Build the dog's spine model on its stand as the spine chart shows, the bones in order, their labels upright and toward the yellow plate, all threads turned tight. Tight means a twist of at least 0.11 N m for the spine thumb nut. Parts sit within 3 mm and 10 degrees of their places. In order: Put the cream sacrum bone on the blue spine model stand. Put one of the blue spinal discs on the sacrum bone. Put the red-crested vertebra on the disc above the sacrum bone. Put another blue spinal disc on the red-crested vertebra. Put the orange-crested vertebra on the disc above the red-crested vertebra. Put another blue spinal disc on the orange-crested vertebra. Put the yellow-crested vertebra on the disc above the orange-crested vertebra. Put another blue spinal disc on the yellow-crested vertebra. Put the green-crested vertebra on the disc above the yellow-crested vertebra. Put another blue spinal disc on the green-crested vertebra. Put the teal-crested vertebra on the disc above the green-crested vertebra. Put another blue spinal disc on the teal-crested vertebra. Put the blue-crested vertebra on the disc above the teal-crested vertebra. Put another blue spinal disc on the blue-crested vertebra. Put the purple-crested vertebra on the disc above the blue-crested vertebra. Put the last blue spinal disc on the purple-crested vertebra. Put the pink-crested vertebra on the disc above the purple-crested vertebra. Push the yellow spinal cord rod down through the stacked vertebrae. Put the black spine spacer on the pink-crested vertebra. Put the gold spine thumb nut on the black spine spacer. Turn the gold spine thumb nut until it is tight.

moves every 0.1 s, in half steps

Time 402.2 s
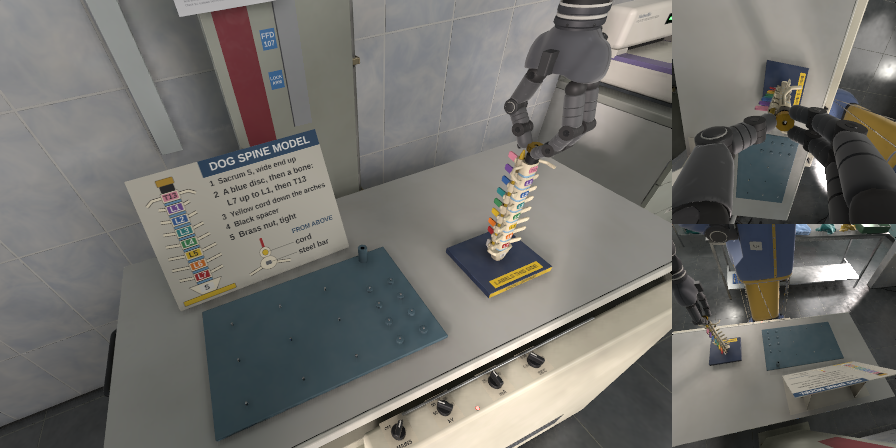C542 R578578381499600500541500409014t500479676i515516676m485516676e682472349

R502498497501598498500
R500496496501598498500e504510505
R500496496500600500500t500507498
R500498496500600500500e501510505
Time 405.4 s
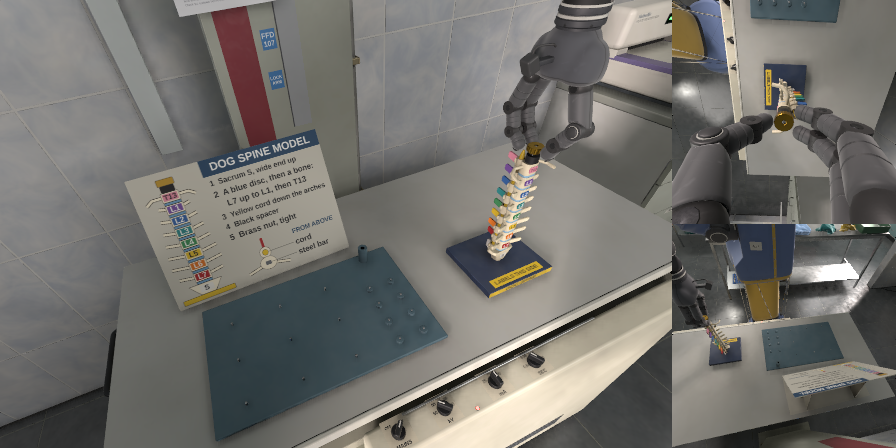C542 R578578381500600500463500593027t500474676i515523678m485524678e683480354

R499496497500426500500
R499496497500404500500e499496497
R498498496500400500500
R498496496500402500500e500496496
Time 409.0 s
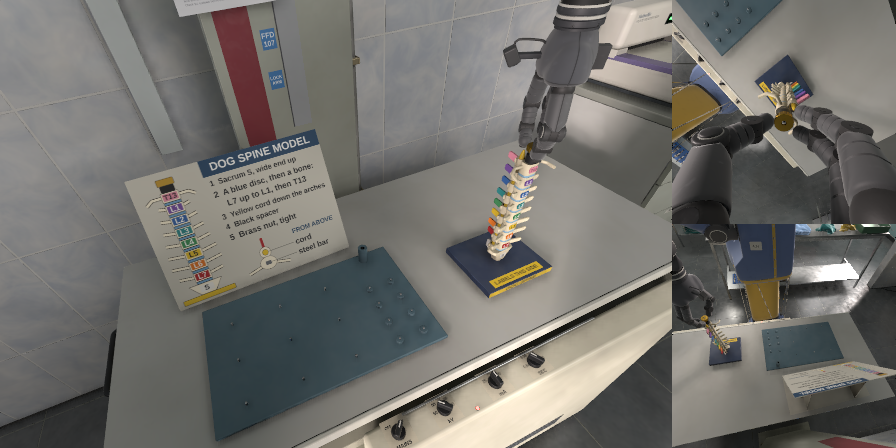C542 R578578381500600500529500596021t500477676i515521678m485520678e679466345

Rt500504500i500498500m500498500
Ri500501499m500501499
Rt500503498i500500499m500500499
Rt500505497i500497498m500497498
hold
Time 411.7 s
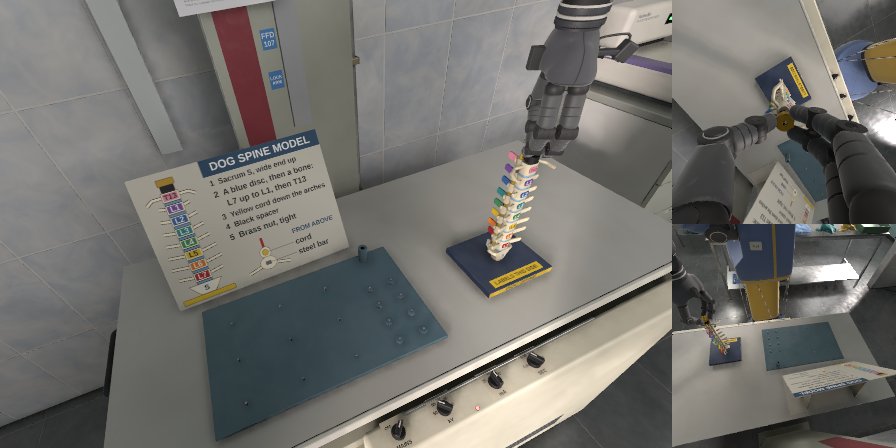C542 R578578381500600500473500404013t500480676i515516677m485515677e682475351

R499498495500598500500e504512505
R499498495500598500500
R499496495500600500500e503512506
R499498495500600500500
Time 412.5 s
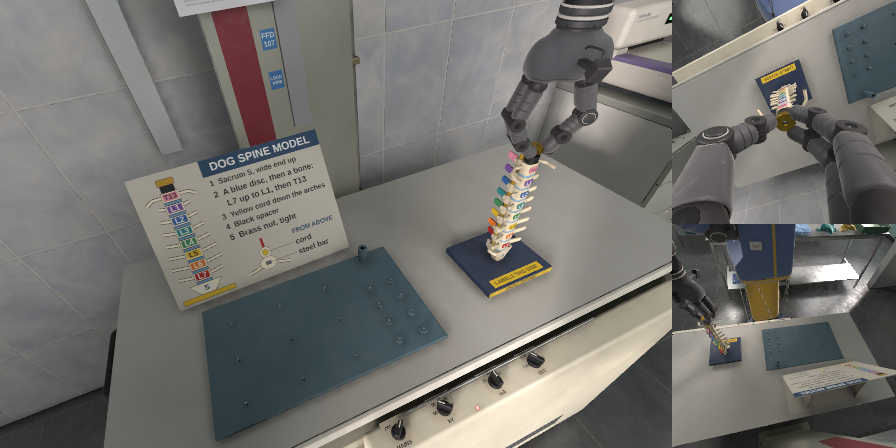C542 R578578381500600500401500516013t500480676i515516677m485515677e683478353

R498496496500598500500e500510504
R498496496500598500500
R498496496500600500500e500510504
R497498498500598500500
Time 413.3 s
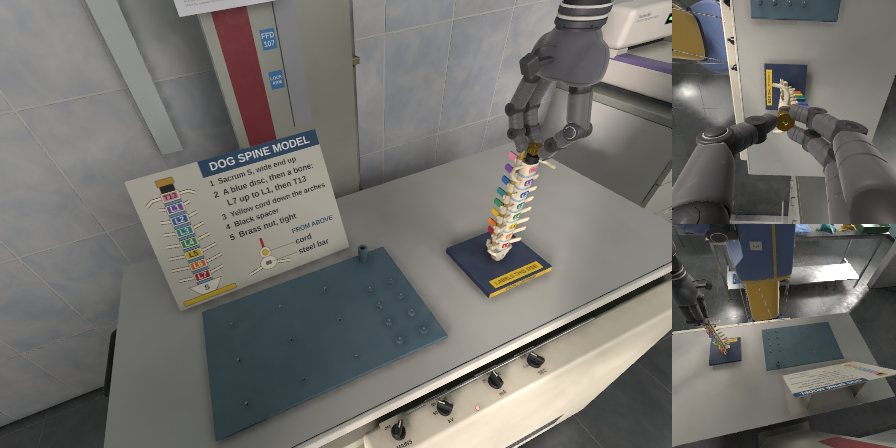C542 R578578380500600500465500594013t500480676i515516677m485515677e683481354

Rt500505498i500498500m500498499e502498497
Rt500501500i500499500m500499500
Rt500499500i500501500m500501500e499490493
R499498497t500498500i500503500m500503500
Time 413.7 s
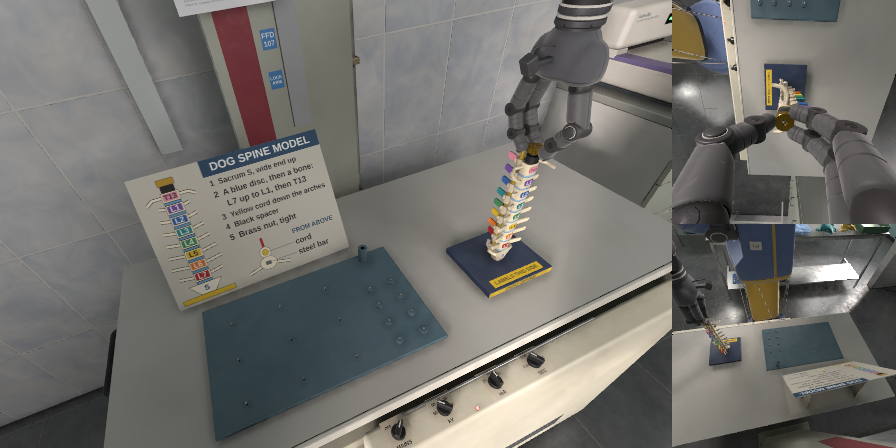C542 R578578381500600500464500593015t500478677i515516677m485515677e683479353

Rt500497500i500504500m500504500
Rt500496499i500505500m500507500
Rt500497500i500505501m500506501
Ri500504501m500505501
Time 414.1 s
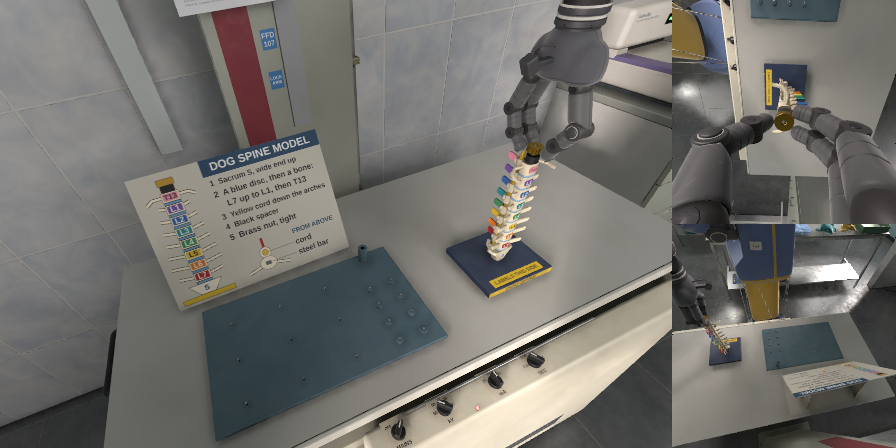C542 R578578381500600500464500593025t500474676i515521677m485522677e683479353

Ri500503501
Rm500502500
R498496496500490500500i500502500e499492495
R498498496500458500500e497484489
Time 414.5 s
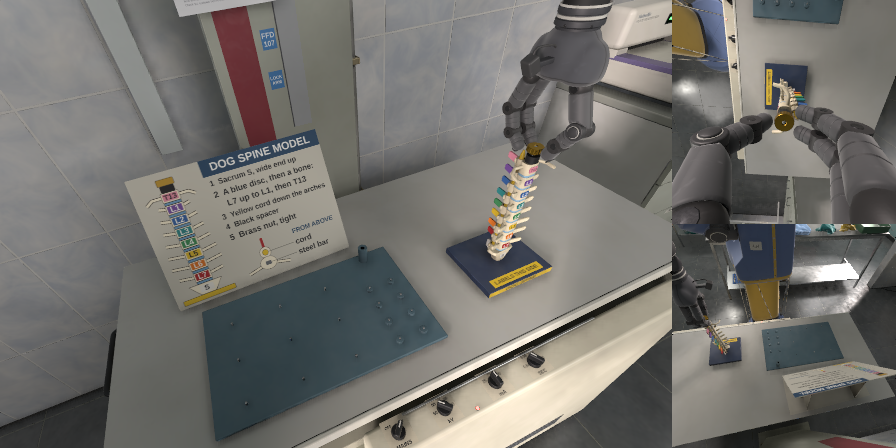C542 R578578381500600500461500592028t500474677i515524678m485524678e682477353

R499496497500428500500
R499496497500412500500e503496495
R499498497500406500500
R499498497500404500500e502496497
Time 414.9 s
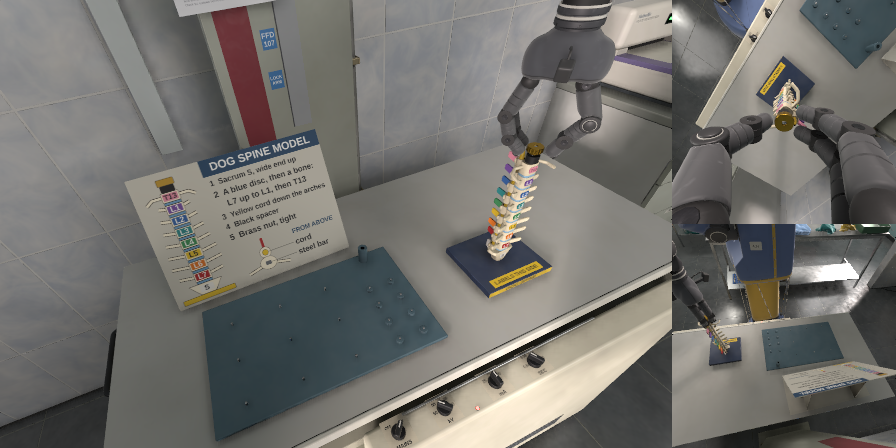C542 R578578381500600500411500546029t500474677i515525678m485525678e682475351

R499496497500402500500
R498496496500404500500e503496495
R498498496500402500500
R499498497500402500500e505498496
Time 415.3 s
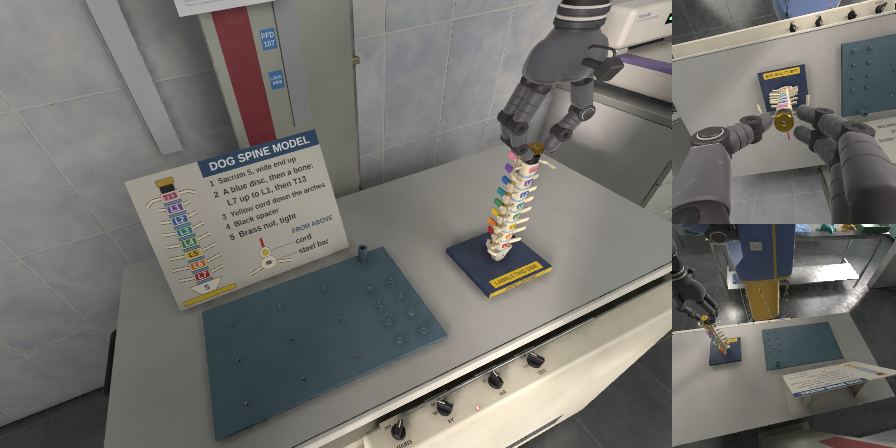C542 R578578381500600500401500485029t500474677i515525678m485525678e681473350

R499496497500404500500
R499496497500406500500
R498498496499404502500
R499498497499402502500
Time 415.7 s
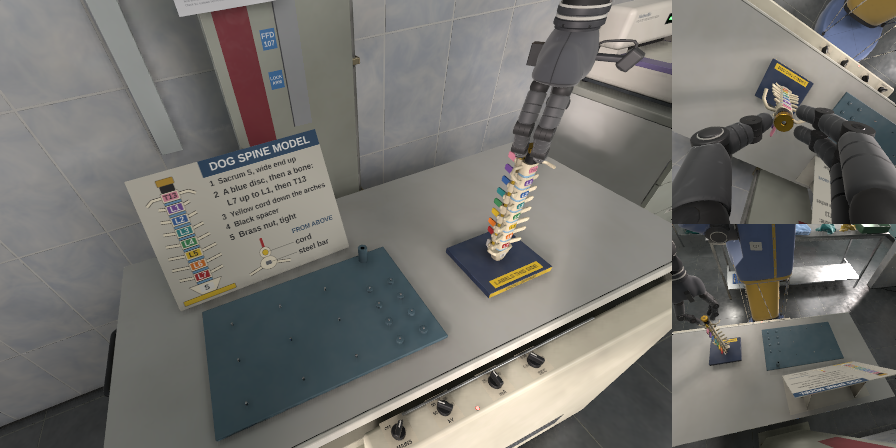C542 R578578381500600500442500419029t500474677i515525678m485525678e681473350

R499498497500402500500e505500499
R498496496502404501500
R498496496502402501500e501494494
R500496496500402500500
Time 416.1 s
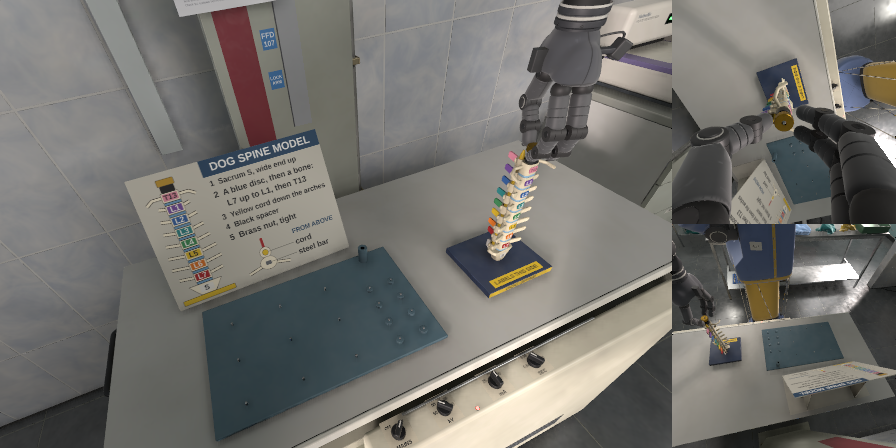C542 R578578381500600500510500401029t500474677i515525678m485525678e681472349

R500496496500402500500e500494496
R499498497500402500500
R499498497500402500500e500496496
R499498497500402500500
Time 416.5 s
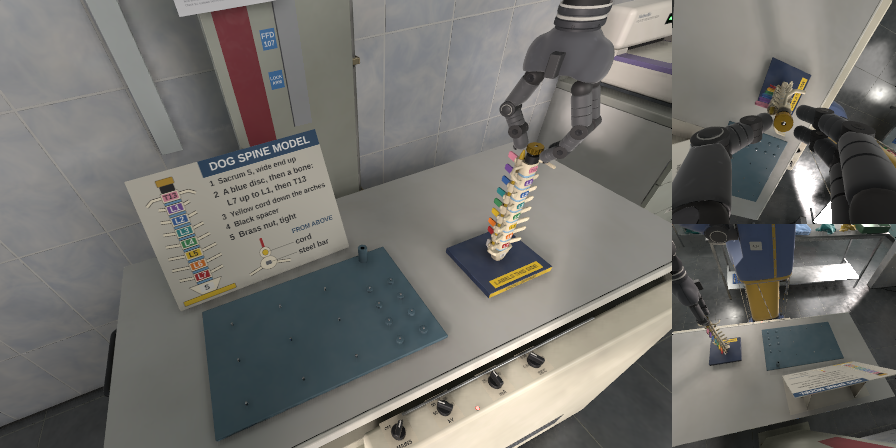C542 R578578381500600500574500432029t500474677i515525678m485525678e680470348

R498496496499402502500e501494494
R498496496499402502500
R499496497500402500500e501492494
R499498497500402500500
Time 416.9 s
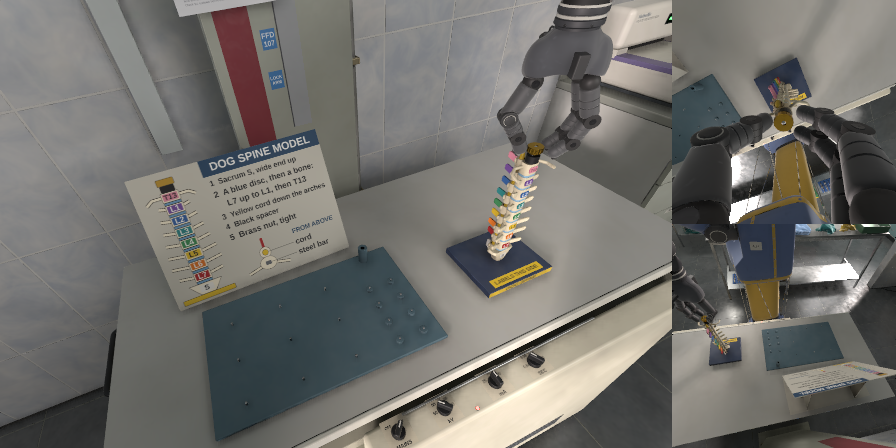C542 R578578381500600500600500498029t500474677i515525678m485525678e680468346

R499498497500402500500e501492494
R499498497499402502500
R500496496499404502500e501494494
R500496496502402501500
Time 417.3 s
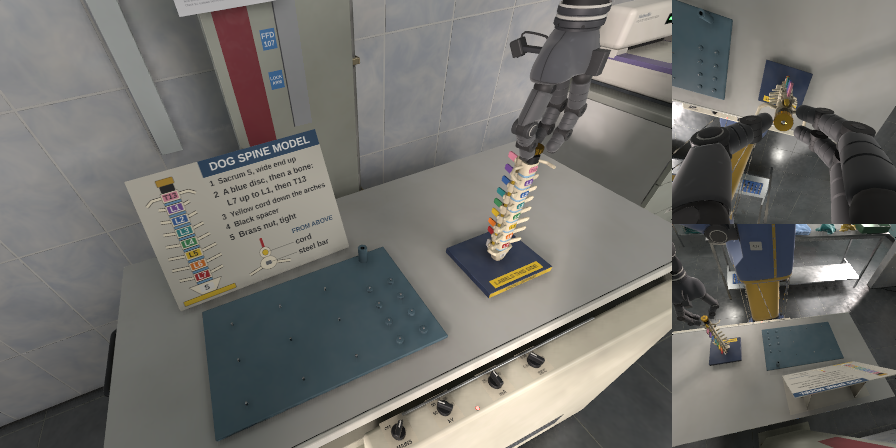C542 R578578381500600499576500565029t500474677i515525678m485525678e679466345

R498496496502420501500
R498498496500460500500
R499498497500488500500
hold
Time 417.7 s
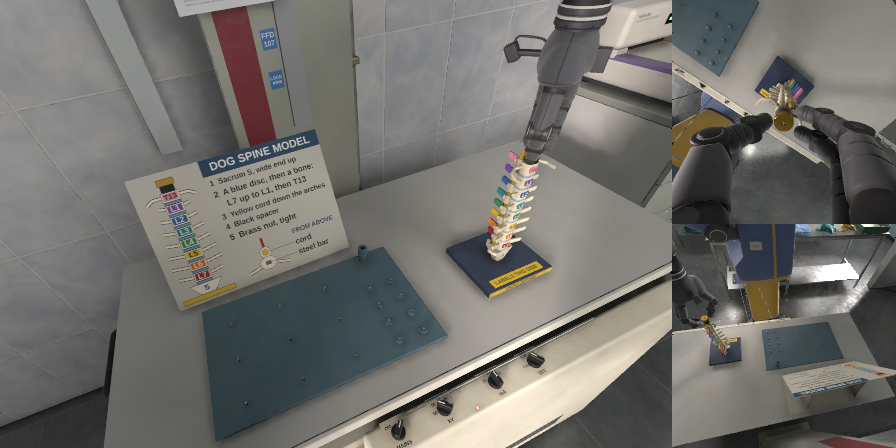C542 R578578381500600500555500583029t500474677i515525678m485525678e679465345

hold
Rt500508500i500493500m500493500
Rt500503500i500499500m500499500
Rt500505498i500497499m500497499
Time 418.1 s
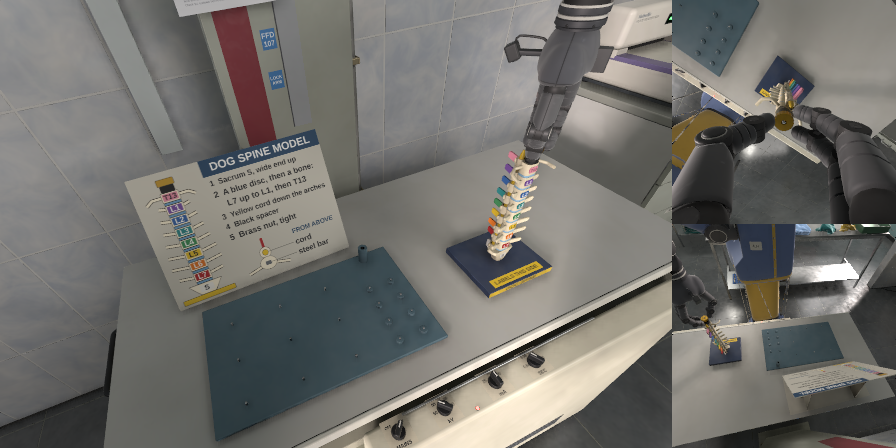C542 R578578381500600500556500583022t500477677i515522678m485522678e679465344

Rt500508497i500495498m500495498
Rt500512495i500491497m500492497
Rt500511496i500493498m500493498
Rt500511496i500494499m500495499
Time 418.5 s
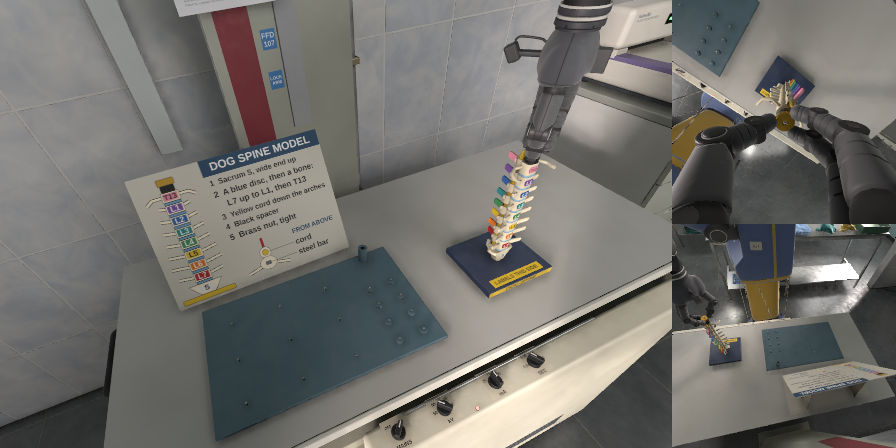C542 R578578380500600500556500583014t500480676i515517676m485516676e679465345

hold
R498496499500516500500t500511496e507518511
R498496499500548500500m500496499e513536521
R500496500500572500500t500512496i500495498
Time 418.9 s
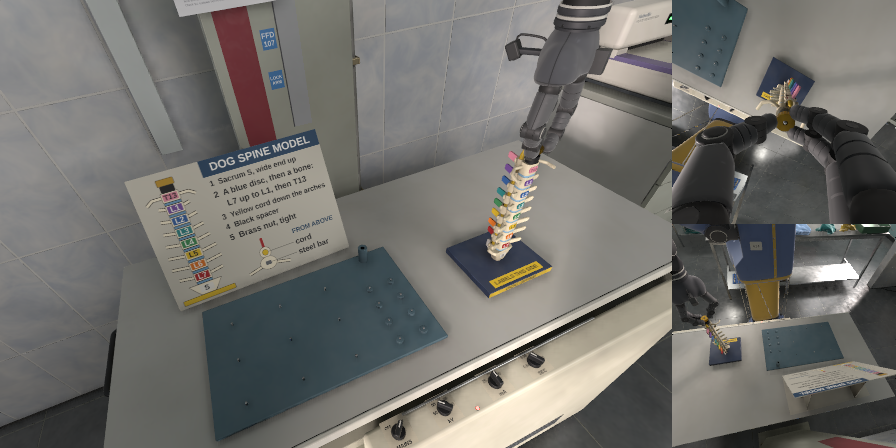C542 R578578380500600500573500569013t500480676i515516677m485515676e680468346

R501496498500582500500m500495499
R501496498501584498500m500496499e505512507
R501496498501584498500
R499496497501584498500e506510506
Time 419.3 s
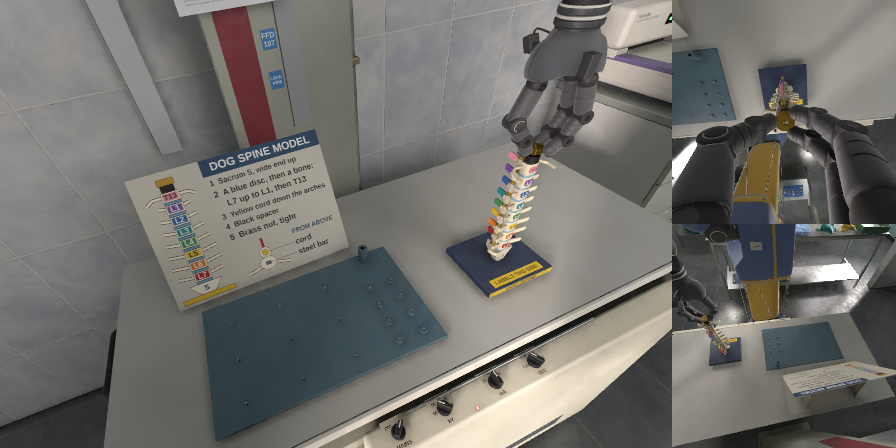C542 R578578380500600500599500515013t500480676i515516676m485515676e681471348

R501498498500584500500
R501496498500584500500e506512506
R502496497500584500500
R502496497501584498500e504510505
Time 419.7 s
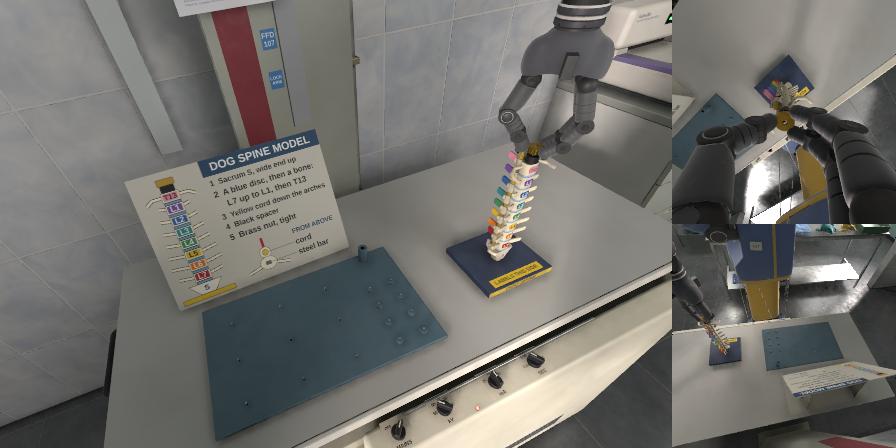C542 R578578381499600500590500456013t500480676i515516676m485515676e682473349

R502496497501584498500
R502496497501584498500e504510505
R502496497500584500500
R500496496500584500500e502502501
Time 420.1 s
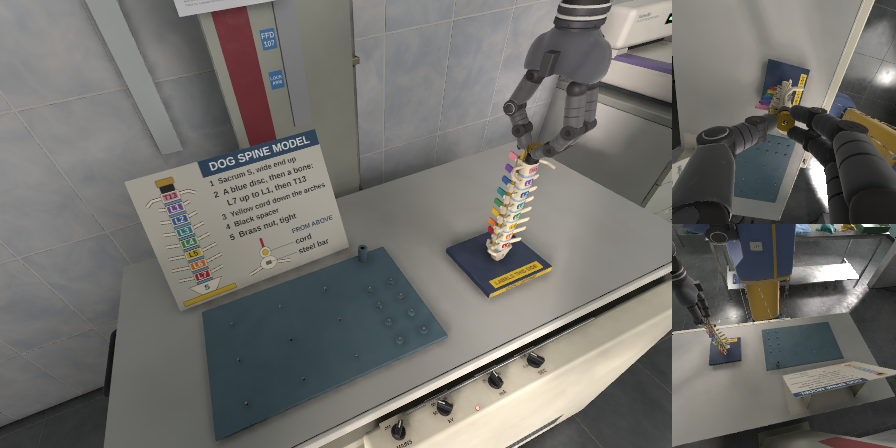C542 R578578381499600500548500412013t500480676i515516676m485515676e682475350

R500498496501582498500e498492496
R501496494501584498500
R501496494500584500500e505508503
R500498496500582500500
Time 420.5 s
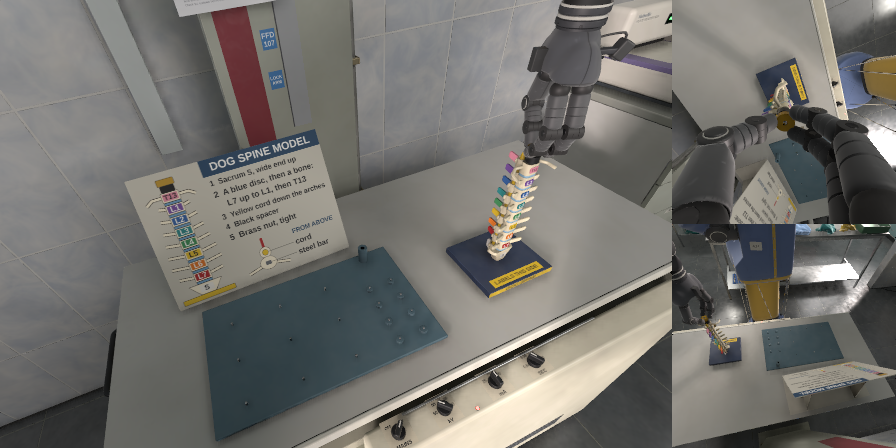C542 R578578381499600500489500401013t500480676i515516676m485516676e682474350

R499498495501582498500
R499496495501584498500e501510505
R499496495500584500500
R499496495500584500500e505510503
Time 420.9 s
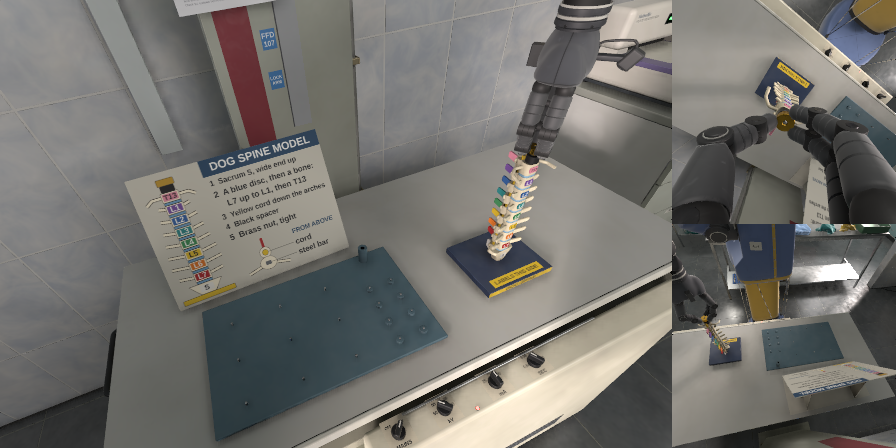C542 R578578381500600500434500425013t500480676i515516676m485516677e682475351

R499496495500584500500
R497496494500584500500i500496499m500494498e504510505
R496496495500584500500
R495498497500584500500i500498500m500491497e501510505
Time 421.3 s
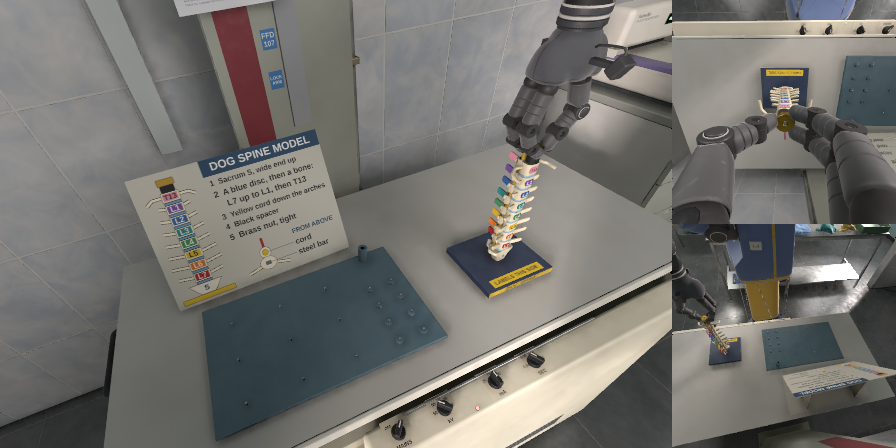C542 R578578381500600500403500476013t500480676i515515676m485516677e682476351

R497498498500586500500
R498496496500584500500e504510505
R498496496500584500500i500496499m500495498
R495498497500568500500
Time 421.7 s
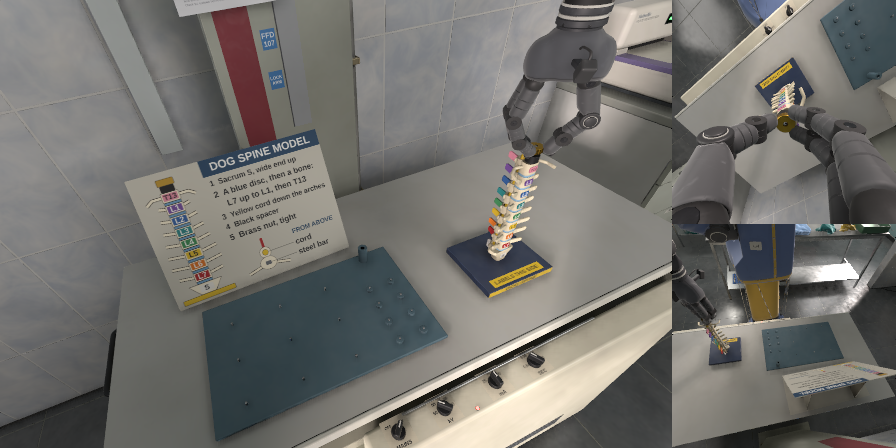C542 R578578380500600500406500534013t500481676i515514676m485519677e682477352

R496498500500538500500t500512496m500489496
hold
hold
hold
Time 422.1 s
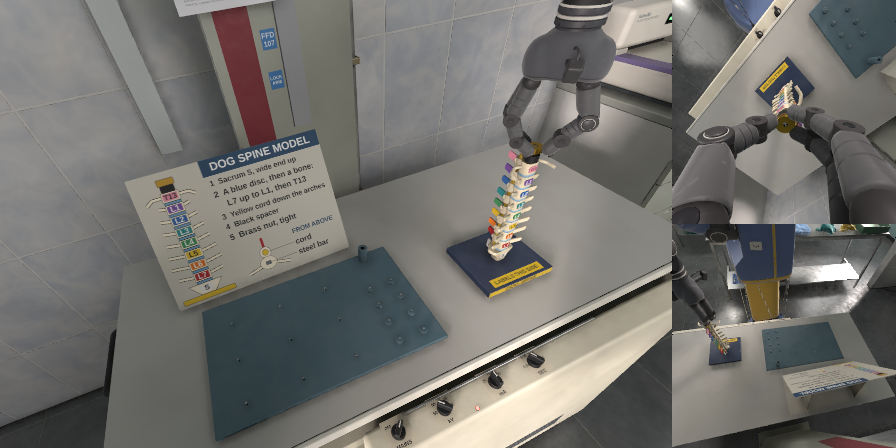C542 R578578380500600500410500543013t500481676i515513676m485519677e682478353

R498498499500528500500e505502499
R498498499500556500500
R498498499500568500500
R497498501502568501500e505510503
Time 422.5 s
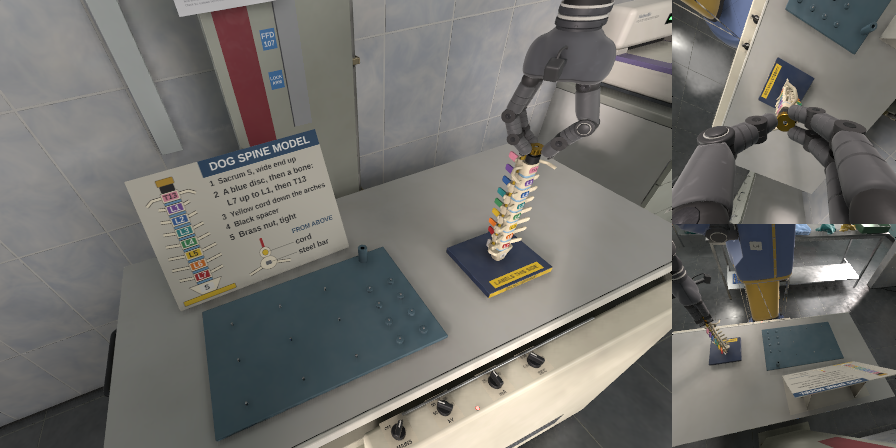C542 R578578380500600499432500573012t500480676i515514677m485516676e683479353

R497498501503568499500
R497498498501564498500
R500498500500542500500
Ri500499500m500488496
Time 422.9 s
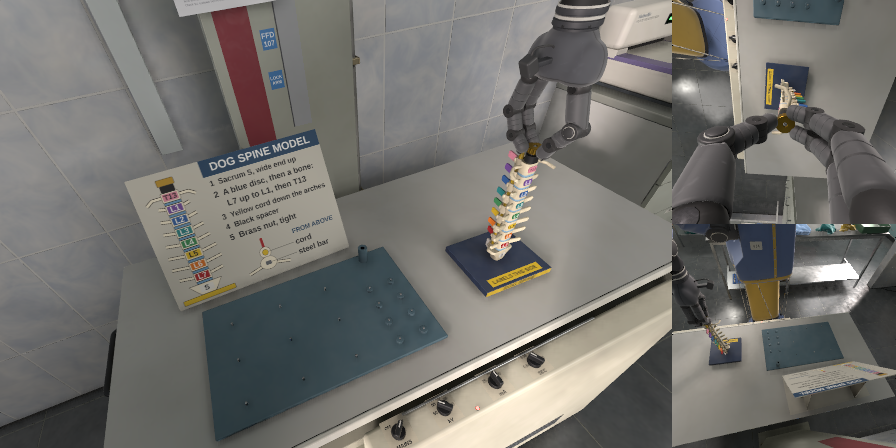C542 R577578380500600500462500592012t500481676i515512676m485519677e682479354

hold
hold
hold
hold
Rt500507498i500501500m500493498
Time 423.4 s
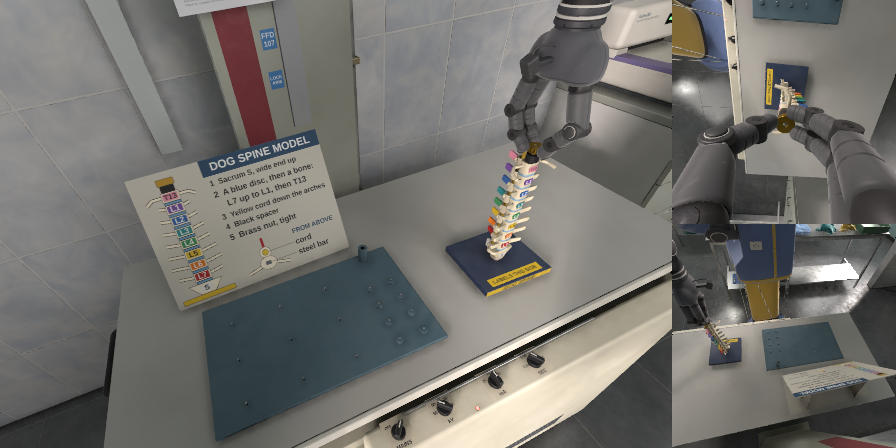C542 R578578380500600500462500592012t500481676i515512676m485519677e683480354

Rt500501500i500501500m500499500
Rt500499500m500501500
R501498498t500497500i500503500m500502500
Rt500496499i500505500m500503499
Rt500495500i500510501m500505500
Ri500510501
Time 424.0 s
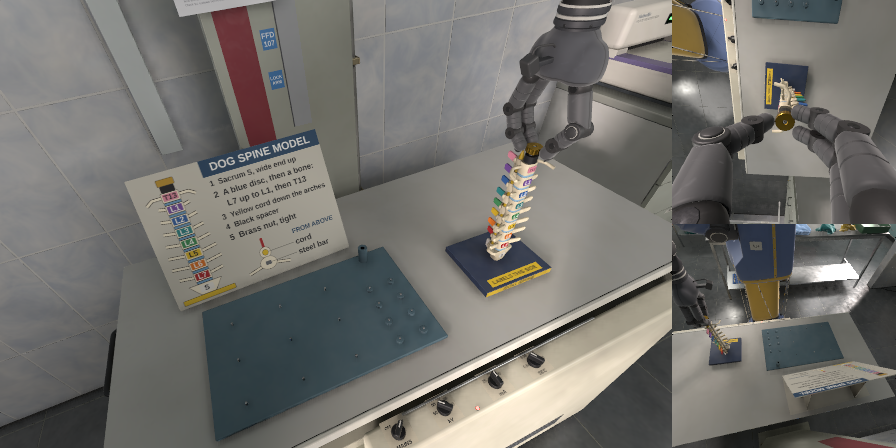C542 R578578381500600500462500593024t500475677i515520677m485524677e683480354

Ri500509501m500502501
Ri500504501
hold
R499498497500482500500i500499500e502500497
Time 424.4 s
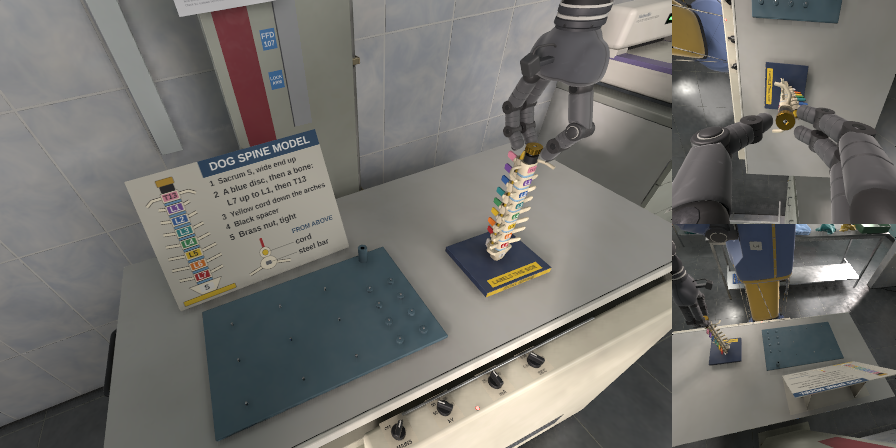C542 R578578381500600500461500592029t500474677i515526678m485525678e683480354

R499498497500444500500i500499500
R499498497500416500500e502498497
R498498496500404500500
R498496496500402500500e502496497
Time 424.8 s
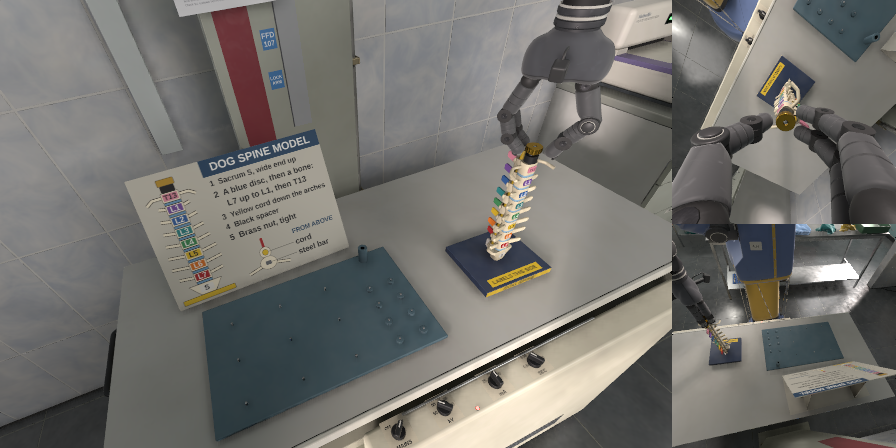C542 R578578381500600500415500553029t500474677i515525678m485525678e682478353

R499496497500402500500
R499496497500404500500e505498496
R499498497500404500500
R499498497500404500500e503496495
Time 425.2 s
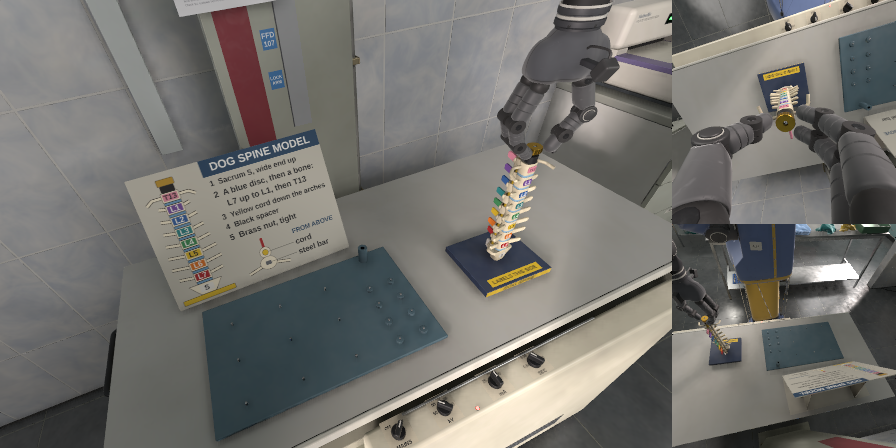C542 R578578381500600500401500485029t500474677i515525678m485525678e682477352

R499498497500404500500
R499496495500402500500e503496495
R499498495499404502500
R498496496499404502500e503496495
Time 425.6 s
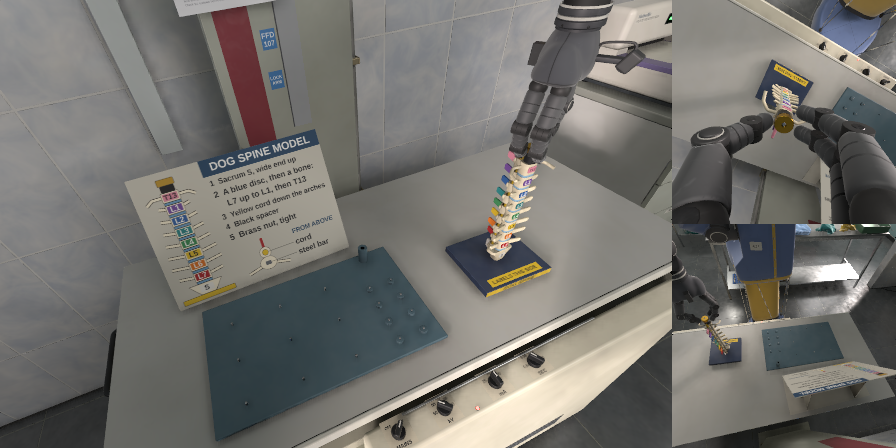C542 R578578380500600500436500423029t500474677i515525678m485525678e682476351

R499496497500402500500
R499496497500404500500e500494496
R499498497500402500500
R499498497502402501500e502496497
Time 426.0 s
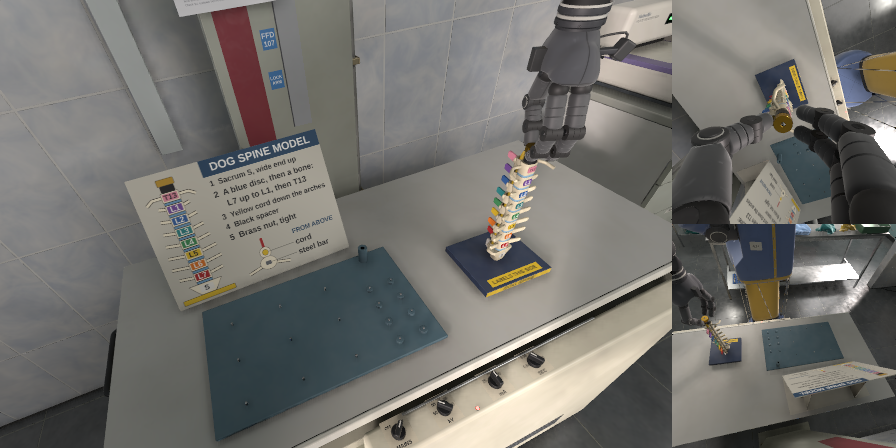C542 R578578381500600500502500400029t500474677i515525678m485525678e682474350

R499498497502404501500
R498496496500404500500e502496497
R498496496500404500500
R499496497500402500500e501496494
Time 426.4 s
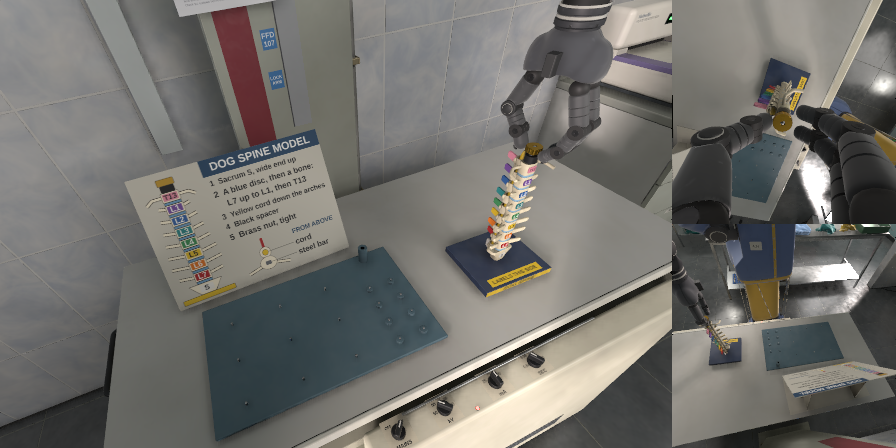C542 R578578381500600500567500426029t500474677i515525678m485525678e681472349

R499498497500422500500
R499498497500458500500
hold
hold
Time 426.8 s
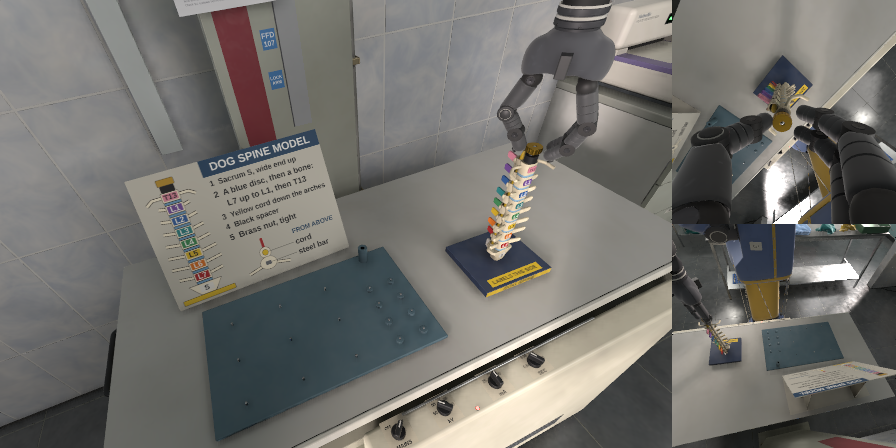C542 R578578381500600500585500447029t500474677i515525678m485525678e681471348

hold
Rt500508500i500493500m500493500
Rt500503500i500499500m500499500
Rt500505498i500498499m500498499
Rt500508496i500496498m500497498
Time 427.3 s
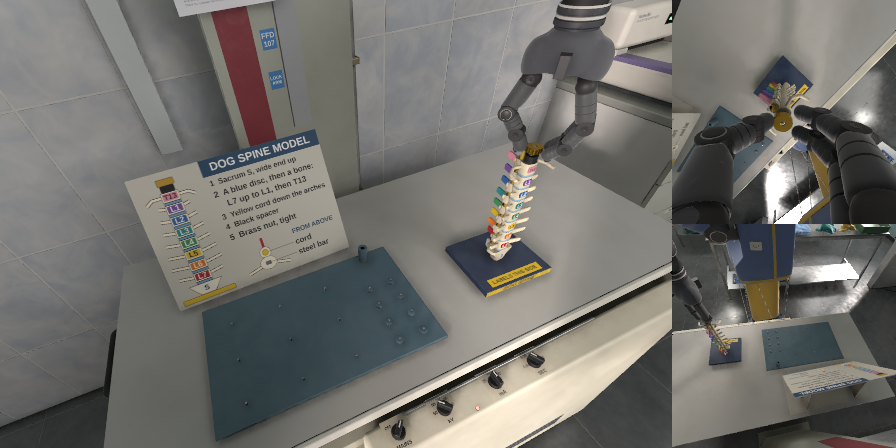C542 R578578381500600500585500447023t500476677i515522678m485522678e681471348

R500496496t500512495i500493497m500493497
Ri500494498m500494498
Rt500512496i500495499m500494499
hold
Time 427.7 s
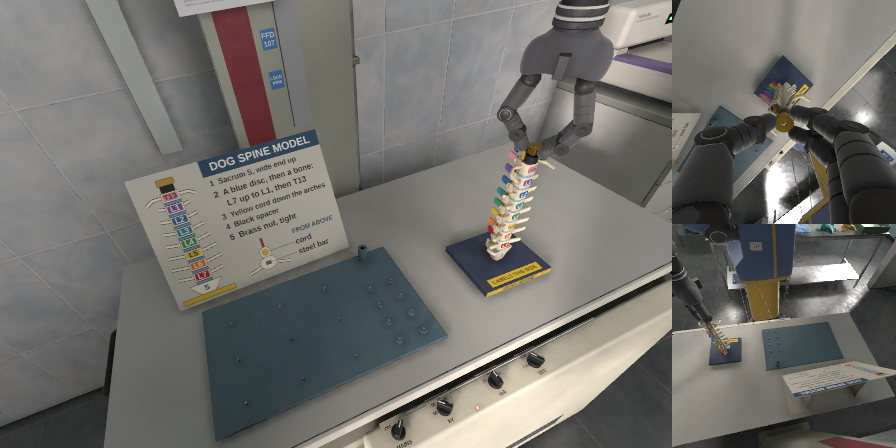C542 R578578381500600500585500447015t500479676i515516675m485517676e681471349

R501496494500516500500t500511496i500497500
R500496496500548500500t500512496m500496499e508506502
R502496497500558500500m500496499
R502496497500536500500
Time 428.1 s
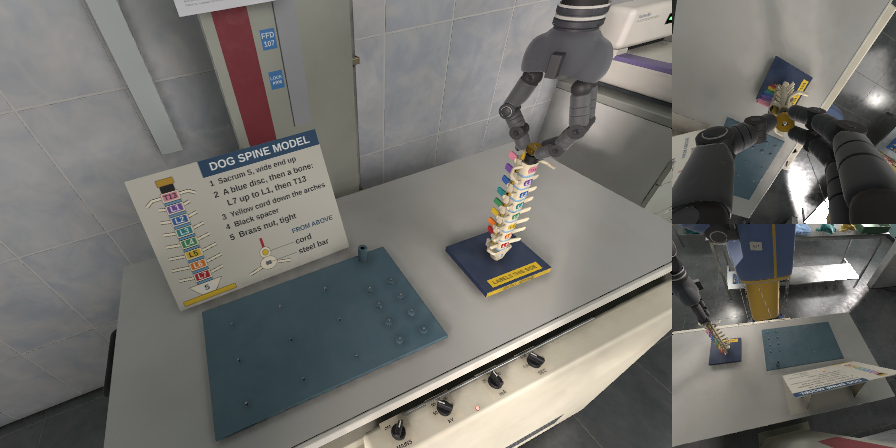C542 R578578381500600500568500427013t500480676i515514676m485516676e681471349

Ri500498499m500494498
hold
hold
R503496495501538498500
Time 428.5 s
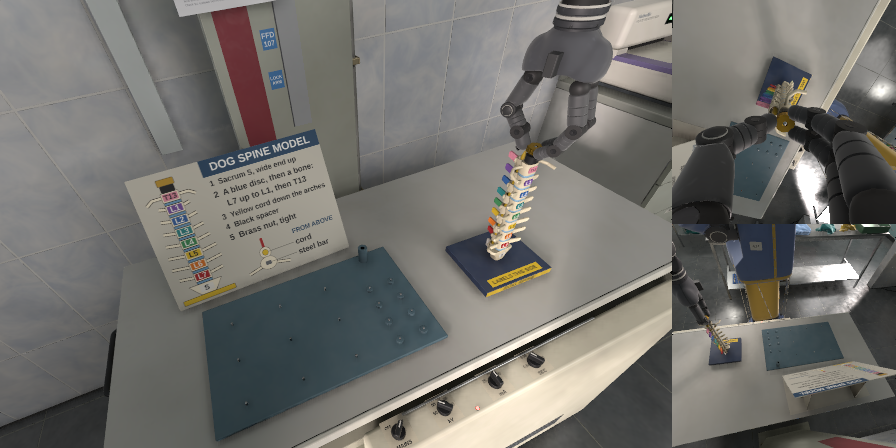C542 R578578381499600500565500424013t500480676i515514675m485517676e681472349

R503496495501566498500e505508503
R500498496500552500500
hold
Ri500500501m500491497
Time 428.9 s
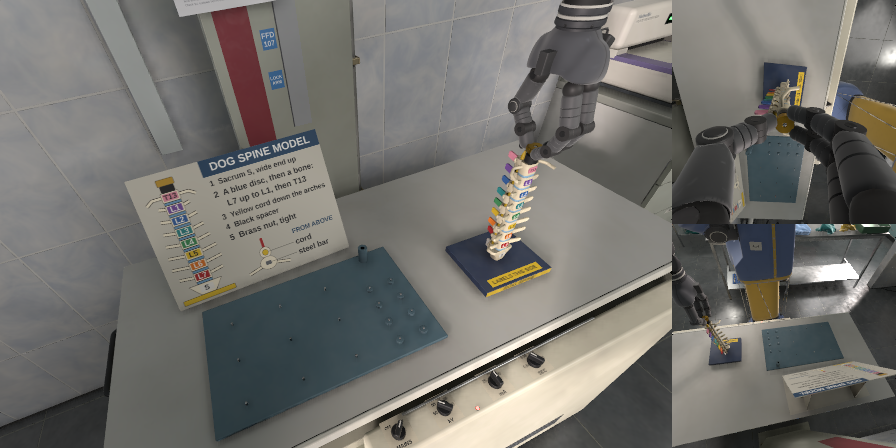C542 R578578381499600500538500408013t500480676i515513675m485518677e682473349

hold
R499496493501508498500
R499496493501536498500
R499498495500560500500e504508505
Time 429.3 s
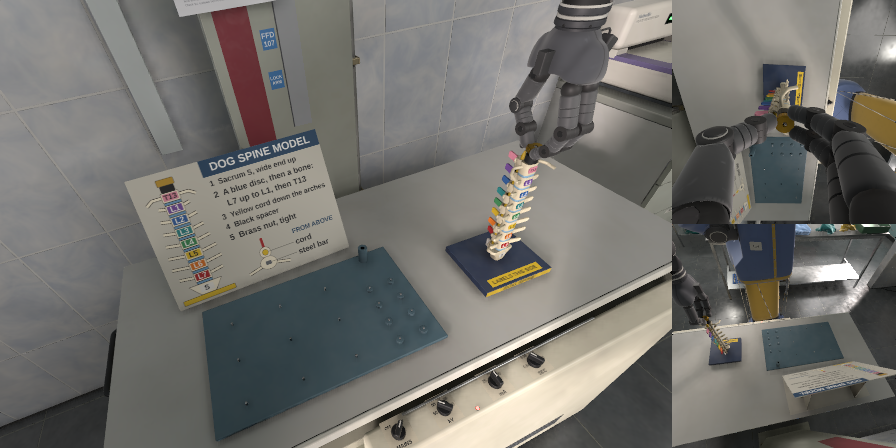C542 R578578381500600500528500404013t500480676i515514676m485517677e681473350

R499498495500548500500
Ri500497498m500494498
R501496494500506500500
hold
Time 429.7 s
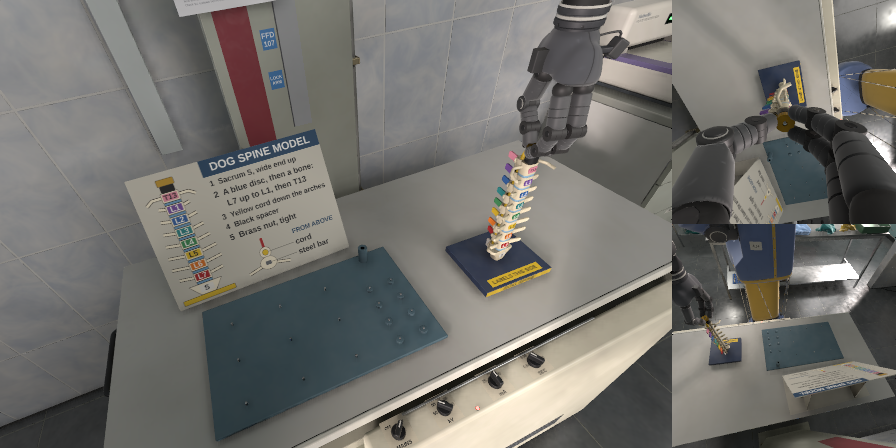C542 R578578381500600500507500400013t500480676i515514676m485516676e682473350

hold
R500498496500534500500
R500498496501570498500e503510506
R499496495501586498500
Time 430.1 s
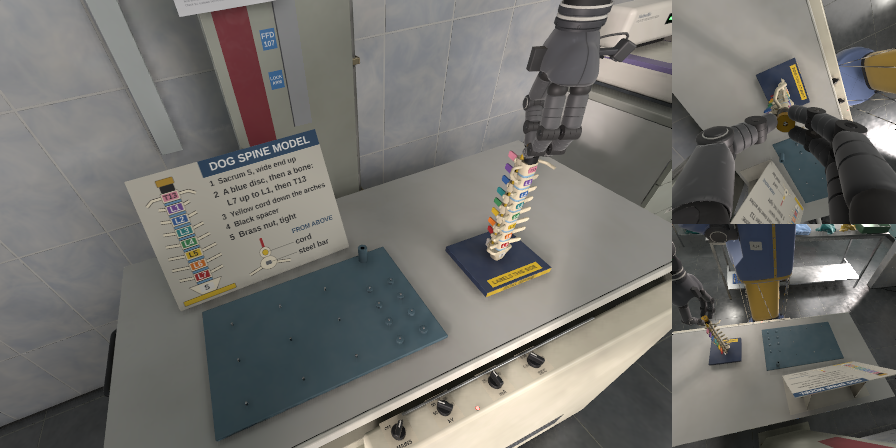C542 R578578381499600500491500400013t500480676i515514676m485517677e682474350

R498496492500586500500i500499500m500492497e501510505
R497496494500588500500m500489496
R498496496498582499500e502510504
R499498495498552499500
